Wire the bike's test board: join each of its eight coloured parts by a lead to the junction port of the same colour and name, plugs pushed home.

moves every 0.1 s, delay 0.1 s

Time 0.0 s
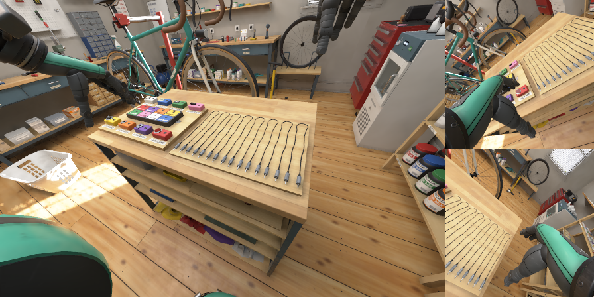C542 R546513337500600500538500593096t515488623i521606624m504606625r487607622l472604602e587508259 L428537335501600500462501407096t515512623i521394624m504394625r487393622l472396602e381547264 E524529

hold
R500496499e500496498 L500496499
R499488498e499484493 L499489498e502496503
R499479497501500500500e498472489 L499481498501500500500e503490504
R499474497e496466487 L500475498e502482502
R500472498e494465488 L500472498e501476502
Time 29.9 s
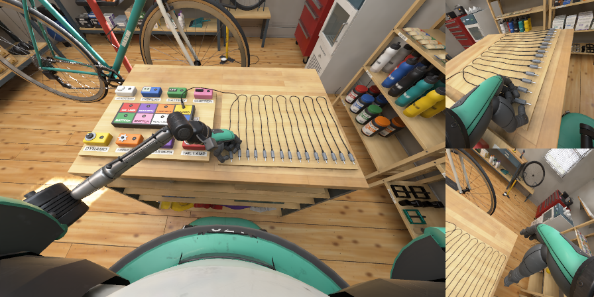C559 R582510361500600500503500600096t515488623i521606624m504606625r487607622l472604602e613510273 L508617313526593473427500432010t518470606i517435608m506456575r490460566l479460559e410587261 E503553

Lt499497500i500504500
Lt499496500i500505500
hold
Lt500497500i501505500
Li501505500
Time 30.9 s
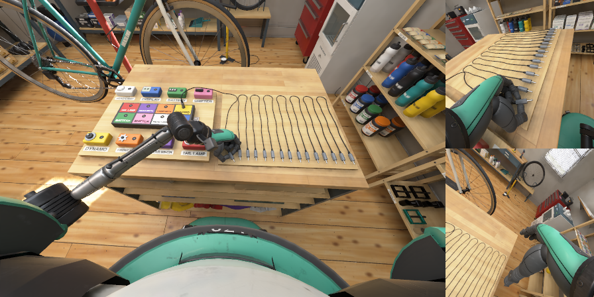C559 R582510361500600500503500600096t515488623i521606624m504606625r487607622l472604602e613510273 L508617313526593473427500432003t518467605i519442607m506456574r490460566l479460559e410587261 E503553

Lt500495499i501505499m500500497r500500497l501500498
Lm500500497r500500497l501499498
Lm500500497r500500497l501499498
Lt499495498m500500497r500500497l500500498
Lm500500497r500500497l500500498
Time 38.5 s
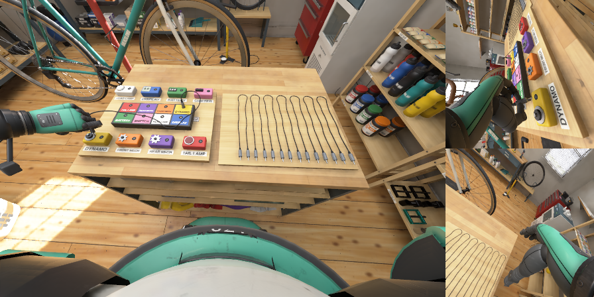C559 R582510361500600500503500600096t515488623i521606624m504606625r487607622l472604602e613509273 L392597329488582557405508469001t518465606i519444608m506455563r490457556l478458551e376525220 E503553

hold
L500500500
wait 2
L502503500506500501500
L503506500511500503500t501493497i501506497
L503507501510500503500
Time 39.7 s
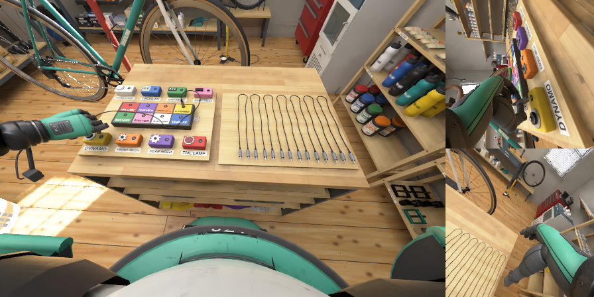C559 R582511361500600500503500600096t515488623i521606624m504606625r487607622l472604602e613510273 L393601331485572568405508471001t518465606i519444608m506455563r490457556l478458551e376530219 E503553

L501500495498500499500t501495498e501502497
L501499494495500498500e501500496
L501498494493500498500t501494497
L501498493493500498500t502493496i501507496
L501499492494500498500t501492496
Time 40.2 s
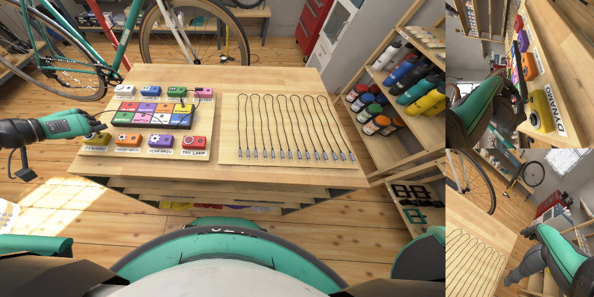C560 R583510360500600500503500600096t515488623i521606624m504606625r487607622l472604602e613509272 L394600328487577563405508470002t518465606i519444608m506455563r490457556l478458551e376529217 E503553

L501500493495500499500t501493497
L501502495496500499500t500494498i501506497
L501502498497500499500
L501502499
L500502499t502493497i502508496
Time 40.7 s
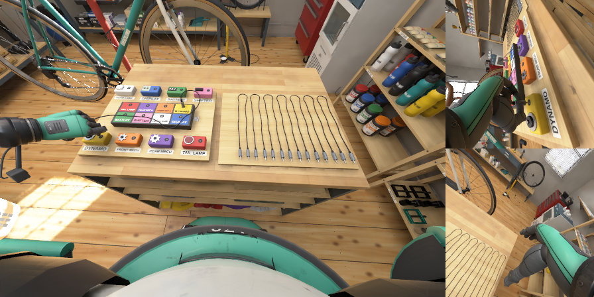C559 R582510360500600500503500600096t515488623i521606624m504606625r487607622l472604602e613509273 L394601326489582557405508470002t516465606i518444608m506455563r490457556l478458551e376528218 E503553

Lt502492496i502509495
Lt502490495
Lt502489495i501511494
Lt503488494i502512493
L500500500t503486493i503513492
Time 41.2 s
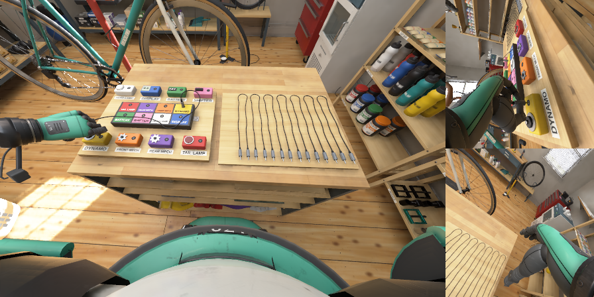C559 R582510360500600500503500600096t515488623i521606624m504606625r487607622l472604602e613509273 L394601326489582557405508470001t516465606i518444609m506455563r490457556l478458551e376528218 E503553

L500498500t503484492i503515490
L500495500t503484491i504516489
L500492501t503488493i503512492
L499491502t502492496i502509495
L497493506500501500500
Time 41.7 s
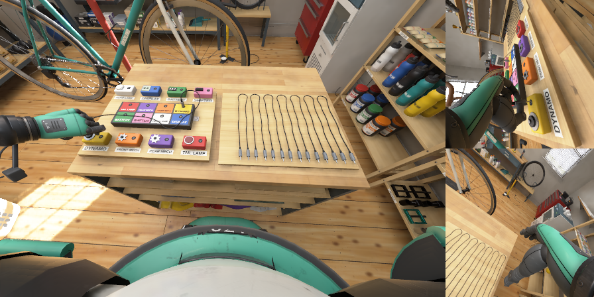C559 R582510360500600500503500600096t515488623i521606624m504606625r487607622l472604602e613509273 L394599326489582557405508470001t517465606i518444609m506455563r490457556l478458551e376527217 E503553

L495495509
L495496509i500508495
L495497507
hold
hold
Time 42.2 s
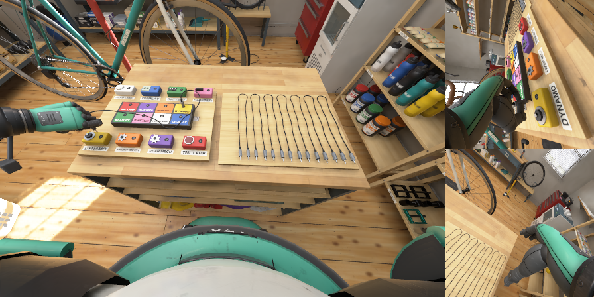C560 R582510360500600500503500600096t515488623i521606624m504606625r487607622l472604602e613509273 L392597330489582557405508471001t517465606i518444609m506455563r490457556l478458551e376528220 E503553

hold
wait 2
L501502496
L502504492t501493497
L503504492i502507496
L503505494t501494497
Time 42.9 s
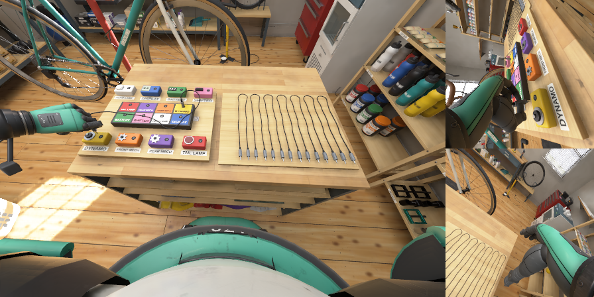C560 R582510360500600500503500600096t515488623i521606624m504606625r487607622l472604602e613509273 L392598328489582556405508471001t517465606i518444609m506455563r490457556l478458551e376527219 E503553

L502506499i501507496
L502506503
L501504503
L501503501
L502501497
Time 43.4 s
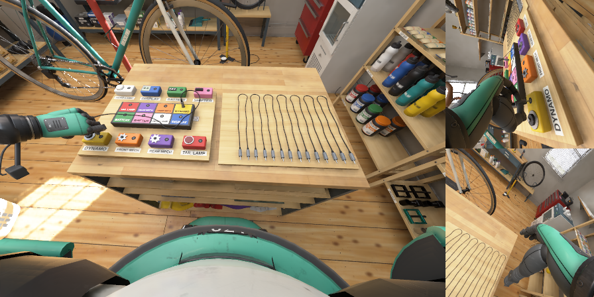C560 R582510360500600500503500600096t515488623i521606624m504606625r487607622l472604602e613509273 L394600327489582557405508471001t517465606i518444609m506455563r490457556l478458551e376528220 E503553

L502501494
L502502495t502492497i502508496
L501504497t501493497i501507496
L501504498t501492496i501508495
Lt502491496i502509495
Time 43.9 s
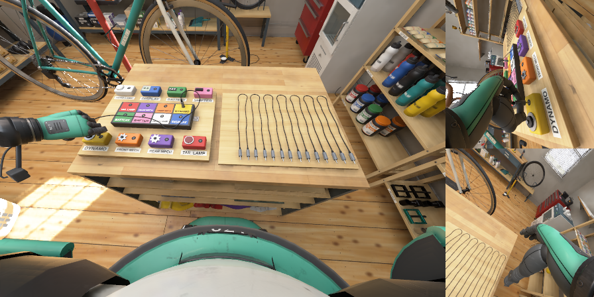C559 R582510360500600500503500600096t515488623i521606624m504606625r487607622l472604602e613509273 L394601326489582557405508471001t517465606i519444609m506455563r490457556l478458551e376528218 E503553

L500502499t502490495i502510494
Lt502489494i502511493
Lt502488494i502512492
hold
Lt503485492i503514490r500500501
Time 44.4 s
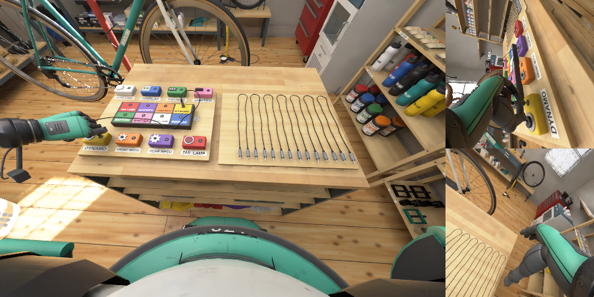C559 R582510360500600500503500600096t515488623i521606624m504606625r487607622l472604602e613509273 L394601326489582557405508471001t516465606i518444609m506455563r490457556l478458551e376528218 E503553

Lt504478486i505521484m500501501l500501501
L499501499t505474482i506524480
hold
L498501499t505474482m500500499r499500499
L498502498i506525479l500499499
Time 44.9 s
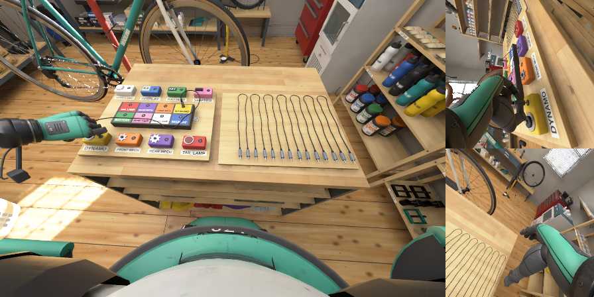C559 R582510360500600500503500600096t515488623i521606624m504606625r487607622l472604602e613509273 L394601326489582557405508471000t516465606i518443609m506455564r490457556l478459552e376528218 E503553

hold
L498503498
L498504498
L497505498
L497506498
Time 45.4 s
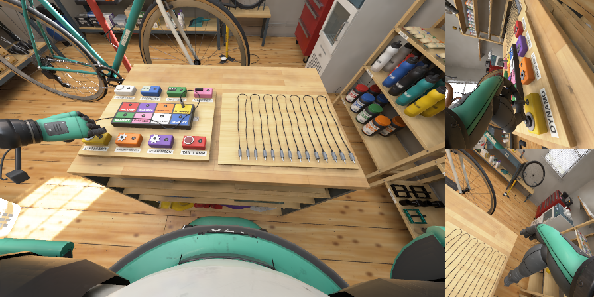C559 R582510360500600500503500600096t515488623i521606624m504606625r487607622l472604602e613509273 L394601325489581557405508471000t516465607i518443609m506455563r489457555l478458551e376528218 E503553

L497505499t505473481
L497506498
hold
hold
hold
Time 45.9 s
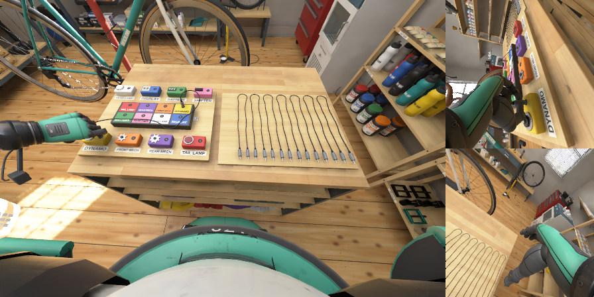C559 R582510360500600500503500600096t515488623i521606624m504606625r487607622l472604602e613509273 L393602325489581557405508471000t517464607i518443609m506455563r489457555l478458551e376528218 E503553

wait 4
L497505498
L497506498
L497507498
L497509498
L497510497
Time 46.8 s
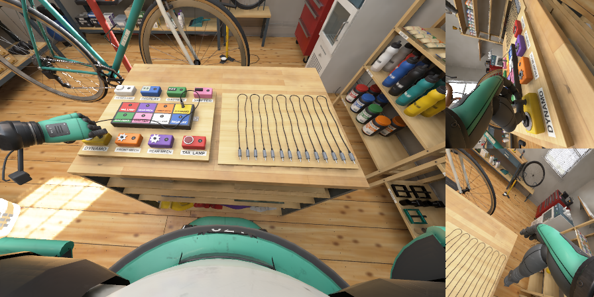C559 R582510360500600500503500600096t515488623i521606624m504606625r487607622l472604602e613509273 L393603325489581557405508471000t516463606i518442610m506455562r489457555l478458551e376528218 E503553

L498510497
L498509497
L497509498
hold
hold
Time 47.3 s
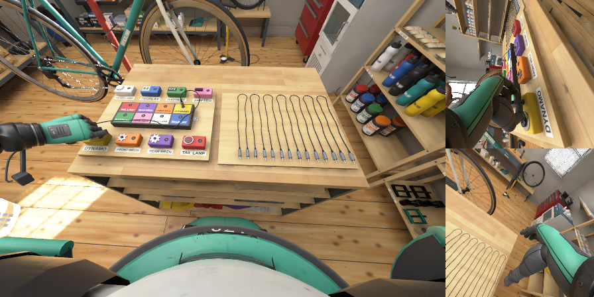C559 R582510360500600500503500600096t515488623i521606624m504606625r487607622l472604602e613509273 L393604325489581557405508471000t516463606i518442610m506455562r489457556l478458551e375529219 E503553

hold
L499507499t506476482
L500504500t505482488i505521484m500500502r500501502l501501502
L500503500t503496496i502506493m500501507r501502506l501501503
L500502500t502506501i500495497m500500508r501503507l501502507
L500495499t502509502i499493498m500501511r500501508l500501504
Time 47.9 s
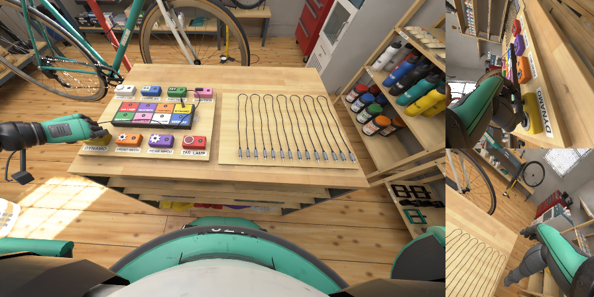C559 R582510360500600500503500600096t515488623i521606624m504606625r487607622l472604602e613509273 L394604325489582557405508471000t516464606i519442609m506456564r490459559l478459553e376528219 E503553

L500487499t501509503i498492500m500500510r500500506
L500483499t500504500i499496501m500501507r500499505l500500502
L500485498t500500499i500499500m500500503r500500501
L500491499i500501500m500500499
hold
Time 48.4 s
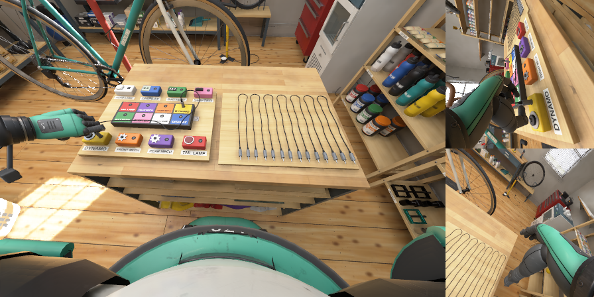C560 R582510360500600500503500600096t515488623i521606624m504606625r487607622l472604602e613509273 L394598324489582557405508471011t518471607i517434608m506457576r490460567l478460558e377527216 E503553

L500499500i500501500l501501501
hold
hold
L501494498
L501487495
L503478492
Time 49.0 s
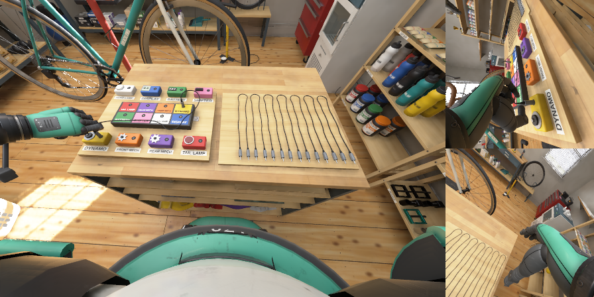C560 R582510360500600500503500600096t515488623i521606624m504606625r487607622l472604602e613509273 L394595324489582557405508471010t518471607i517435608m506457574r490460566l479461559e377526215 E503553

L507473491499499499500
L519476492496498498500
L532483496493497497500
L544490499490496495500
L552495502489496494500
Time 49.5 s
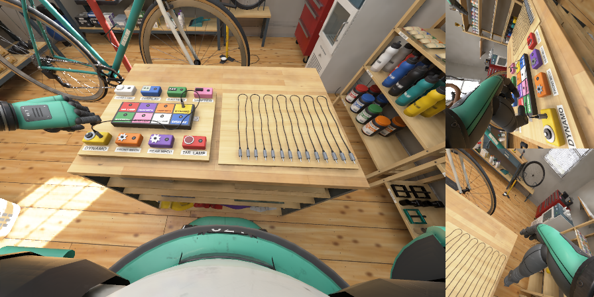C559 R582510360500600500503500600096t515488623i521606624m504606625r487607622l472604602e613509273 L405584320490586550406509467010t518471607i517435608m506457574r490460566l479461559e379521211 E503553

L554498504489496494500
L555498505488496494500
L555498505488495494500
L555498505488495494500
L554498504488495494500
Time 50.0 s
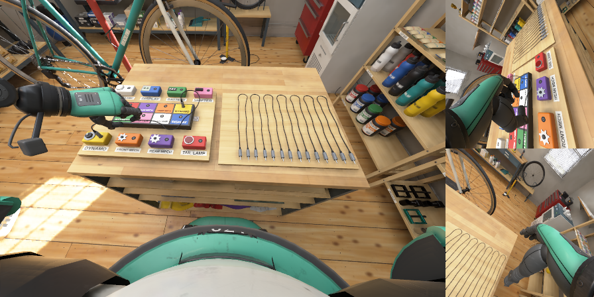C559 R582510360500600500503500600096t515488623i521606624m504606625r487607622l472604602e613509273 L434584322497596529410510457010t518471607i517435608m506457574r490460566l479461559e376520226 E503553

L554498503488495495500
L554498501488495495500
L554498500488495494500e510528545
L554498499488495494500
L554499498489495494500
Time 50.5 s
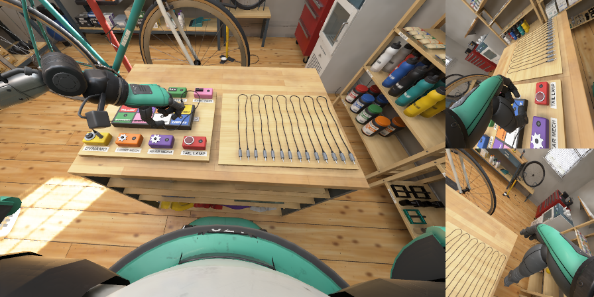C559 R582510361500600500503500600096t515488623i521606624m504606625r487607622l472604602e613509273 L464584323506600507415509447010t518471607i517435608m506457574r490460566l479461559e377537250 E503553

L552507496488495494500
L549513497488495495500
L547521498488495495500
L545527499489495494500e528524527
L544530500489495494500e528523523
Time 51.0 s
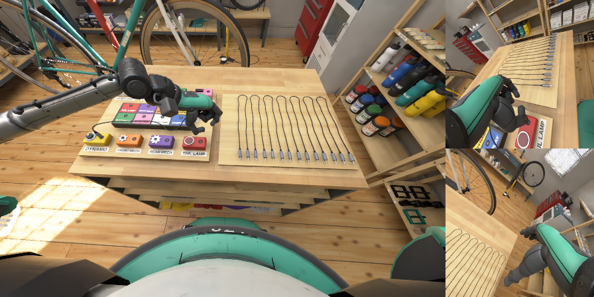C559 R582511361500600500503500600096t515488623i521606624m504606625r487607622l472604602e613509273 L492591322516598485421504438010t518471607i517435608m506457574r490460566l479461559e390551272 E503553

L541530501490496495500
L532529501492497496500
L520526500495497497500
L509519500498498498500
L502511500
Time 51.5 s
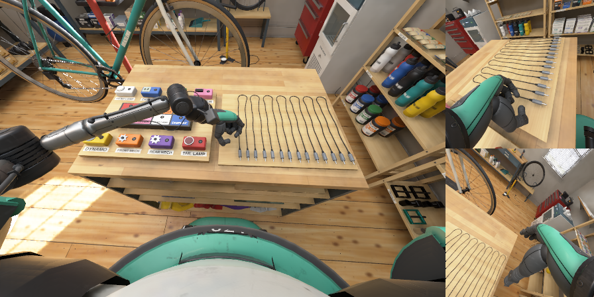C559 R582511361500600500503500600096t515488623i521606624m504606625r487607622l472604602e613509273 L509606322525593472425500433010t518471607i517435608m506457574r490460566l479461559e403562281 E503553

L499505500
hold
hold
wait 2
L503502496
L507504492500499500500
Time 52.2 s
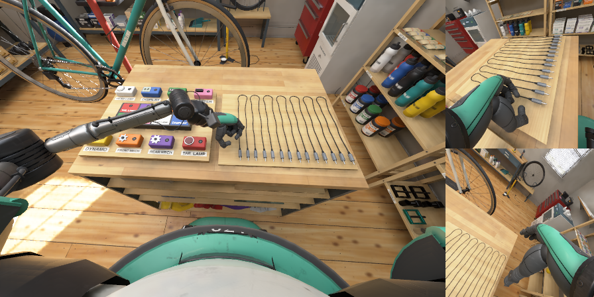C559 R582511361500600500503500600096t515488623i521606624m504606625r487607622l472604602e613509273 L510608322525593472426500433010t518471607i517435608m506457574r490460566l479461559e404564281 E503553

L511507488
L514509486500499500500
L513510487500499500500
L509510490500499500500
L505510494
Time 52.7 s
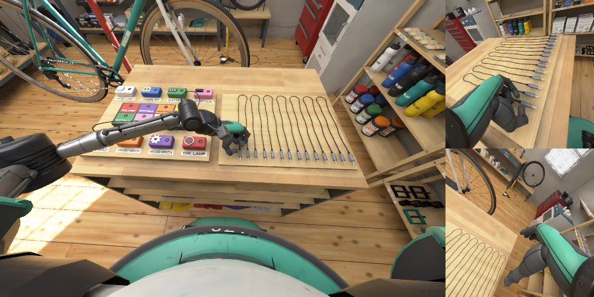C559 R582511361500600500503500600096t515488623i521606624m504606625r487607622l472604602e613509273 L515612317526593473427500432010t518471607i517435608m506457574r490460566l479461559e407567281 E503553

L502509497
L501508499
L500506499
L500504500
L500503500
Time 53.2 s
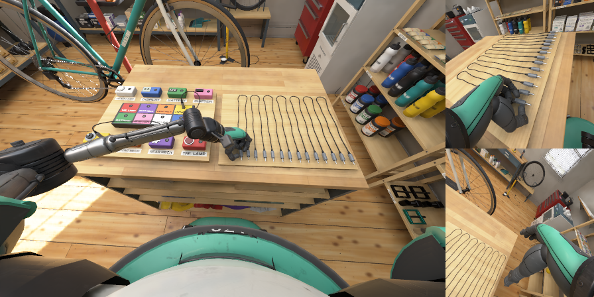C559 R582511361500600500503500600096t515488623i521606624m504606625r487607622l472604602e613509273 L517617315526593473427500432010t518471607i517435608m506457574r490460566l479461559e408570280 E503553

L500503500
Lt499500500
hold
hold
Lt499499500i500501500
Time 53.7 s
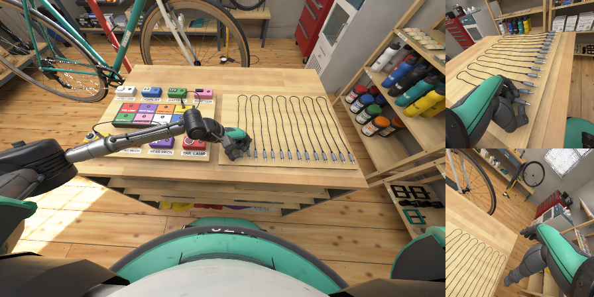C559 R582511361500600500503500600096t515488623i521606624m504606625r487607622l472604602e613509273 L517617315526593473427500431010t518471606i518435607m506457574r490460566l479461559e408570280 E503553

L499503499t499495500i500505500
hold
hold
Li501504501
Li500504501
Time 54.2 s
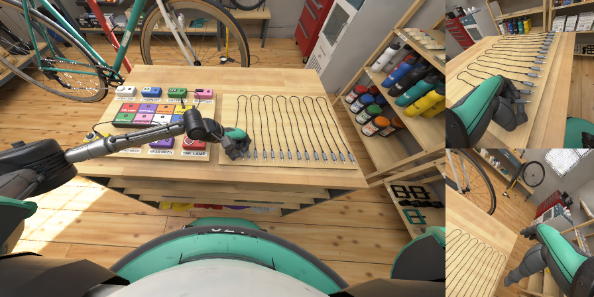C559 R582511361500600500503500600096t515488623i521606624m504606625r487607622l472604602e613509273 L517617315526593473427501431004t518467606i518439607m506457574r490460566l479461559e408570280 E503553

Lt499498501i500502501
Lt500500499i500502499
Lt500497499i501504498m500500497r500500497l500500498
Lt500495498i501506497
Lm500500497r500500497l501500497
